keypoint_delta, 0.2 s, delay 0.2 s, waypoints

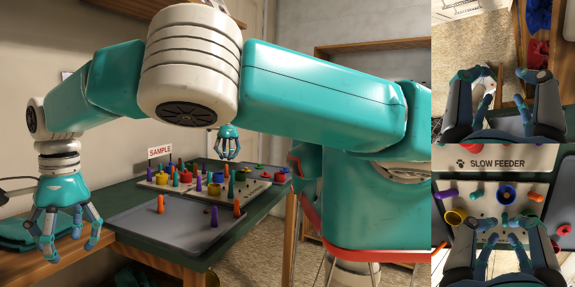R 49 236 1105, -1 100 -1, 96 1 27, 28, tips 0 -21 122, 20 0 121, 0 20 122, -20 0 122. L -252 252 453, 0 100 0, -100 -1 -5, 60, tips 0 37 123, 37 0 123, 0 -37 123, -37 0 123. Base. Camera 363, 0 16 99, 100 -1 0

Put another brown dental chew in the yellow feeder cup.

R430500440509500500491500500t500506498i492500497m500492497r508500497 L498500500498500498507499500t500501500i501500500m500500500r500500500 B500500500
